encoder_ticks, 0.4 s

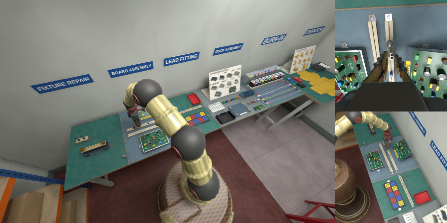R joints -15 33 31 77 0 39 -72, 648 163 868, 0 -1 -100, 100 -6 0, 21. Torso joints 261. Base. Camera 47 162 1745, 55 -27 -79, -43 -90 0
1879,2422,2397,2926,2044,2495,1234,21,261,0,0,2048

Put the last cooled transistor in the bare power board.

1878,2436,2399,2918,2042,2487,1239,8,261,0,0,2048
